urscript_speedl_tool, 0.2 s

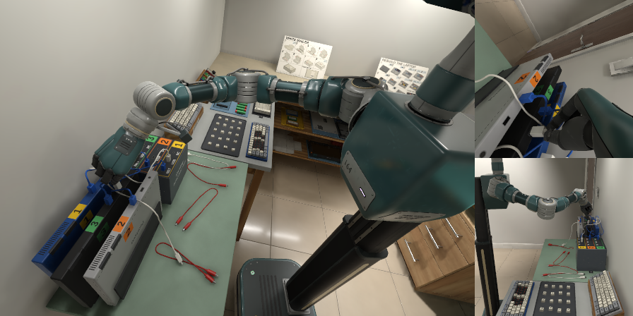R -233 458 363, -44 90 7, -15 0 -99, 0, tips 15 40 126, 16 53 126, 6 44 72, -10 40 65, -21 40 58. Base. Camera 716, 11 68 73, 99 -16 0

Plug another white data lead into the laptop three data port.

speedl(in_tool([0.013, 0.002, 0.015, 0.00, 0.00, 0.00]), a=5)
rq_move(255)
set_thumb([0.004, 0.017, -0.010])
set_index([0.004, -0.014, -0.010])
set_middle([0.000, 0.000, -0.010])
set_ring([0.000, -0.005, -0.006])
set_little([-0.002, -0.001, -0.014])
set_base([0.000, 0.000, 0.00])
